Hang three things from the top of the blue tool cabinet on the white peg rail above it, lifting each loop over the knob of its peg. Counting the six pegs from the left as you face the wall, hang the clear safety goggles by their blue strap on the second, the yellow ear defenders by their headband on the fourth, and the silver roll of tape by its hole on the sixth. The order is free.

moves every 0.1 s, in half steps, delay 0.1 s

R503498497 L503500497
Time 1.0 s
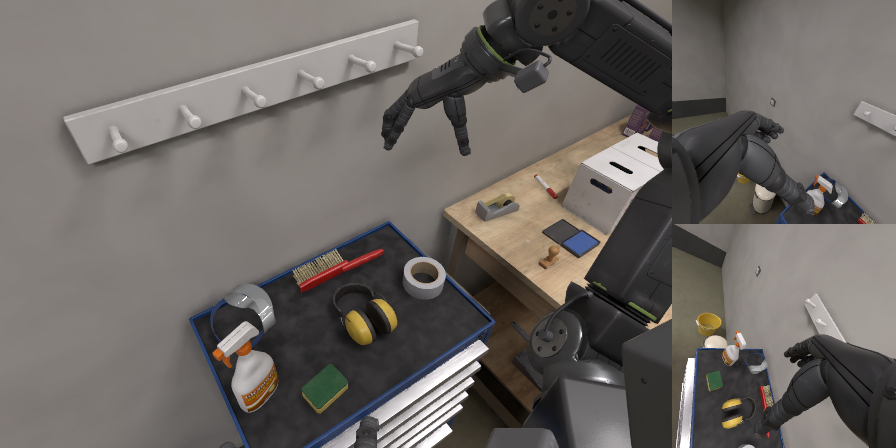C545 R528581367500600500402500522081t513490603i518589604m503590605r489590602l476588586e613576355 L492579274482559579598502521081t513510603i518411604m503410605r489410602l476412586e520580174

R503504503501498501500t500505501i500495501m500495500r500495500l500497502
R499514511500494503500e503518524
R496530525501488507500i500494501m500495500r500495500l500497502e506534546 L501498499
R491548541499480511500t500506500i500495500m500495500r500495500l500496502e508552563
R484570557501474516500m500495500r500495500
R477592570503468519500t500507501i500498500m500498500l500497501
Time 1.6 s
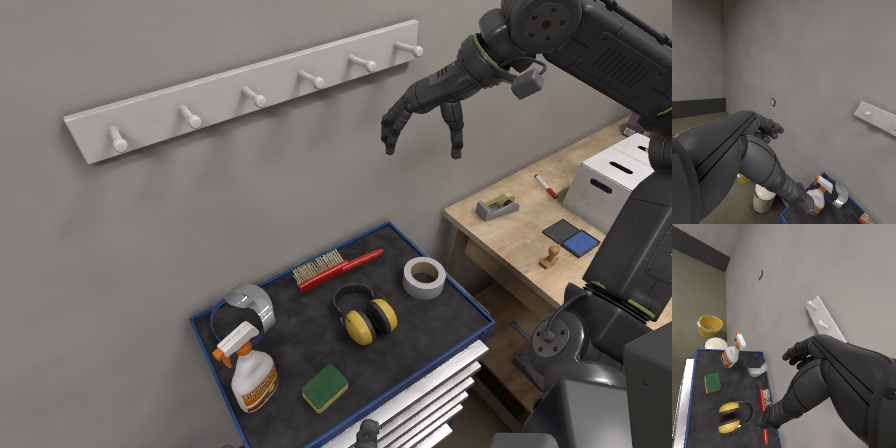C545 R527585370497600500401497517074t513496604i518582606m503583605r490583602l476584588e614580361 L492579274482559579598502521081t513510603i518411604m503410605r489410602l476412586e520580173

R466606573506466519500t500517501i500492501m500495500
R457614569508464517500t500499500i500500499m500499500e489600583
R447618561511466515500i500502499e481592571
R441618554512470513500e476582560
R435620545515474511500i500502500e470570551
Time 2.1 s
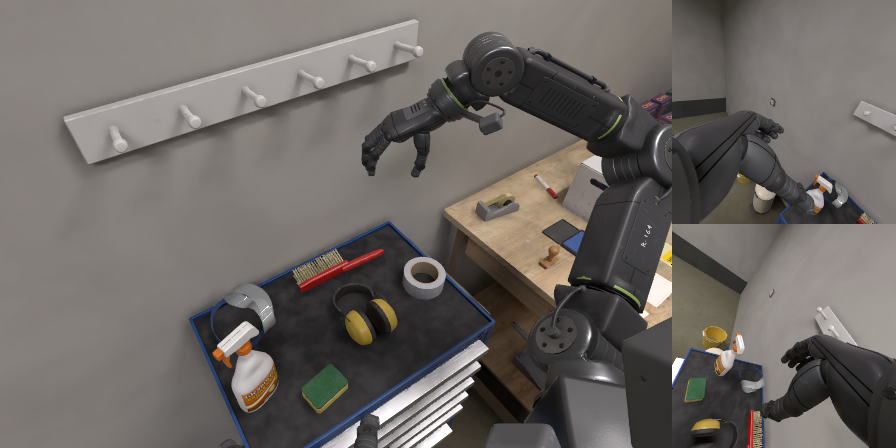C545 R519606385484599501402484493063t513503605i518578605m503579605r490580602l476581589e614600378 L492579274482559579598502521081t513510603i518411604m503410605r489410602l476412586e520581174

R431618540517478509500e467560544
R427620533517480507500e455550540
R425618530517482507500
R422620527517484504500
R419620524518486502500
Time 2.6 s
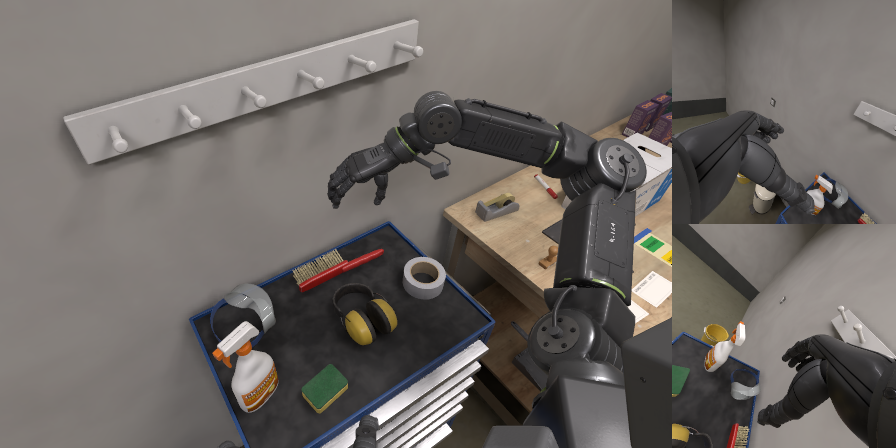C545 R504631394477597507405480474068t513499605i518580605m503580605r490580602l476581589e606613388 L491579274482559579598502521081t513510603i518411604m503410605r489410602l476412586e520580174

R417618521517488501500
R417616518517490501500
R416616517517490498500
R414616515517492498500
R413616514519492497500
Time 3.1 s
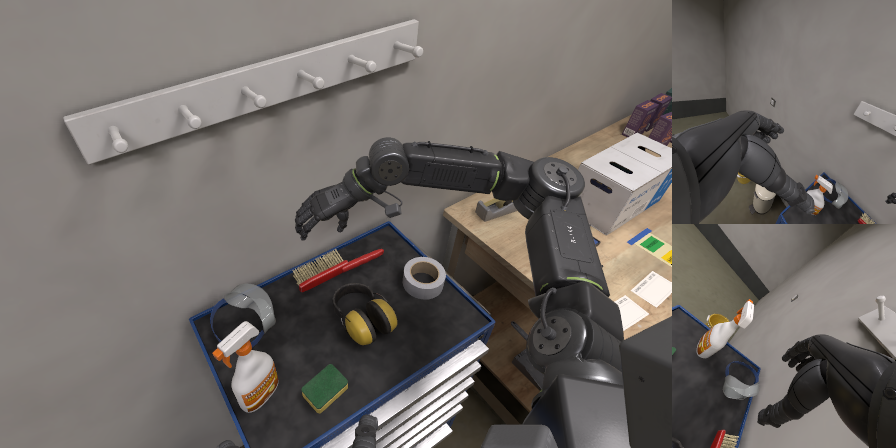C545 R487655399476596516409483463068t513499605i518580605m503580605r490580602l476581589e590629395 L491579274482559579598502521081t513510603i518411604m503410605r489410602l476412586e520580174

R412616512519494497500
R410616511517494495500
R410616511517496495500
R410616511514496495500
R412616512514496495500
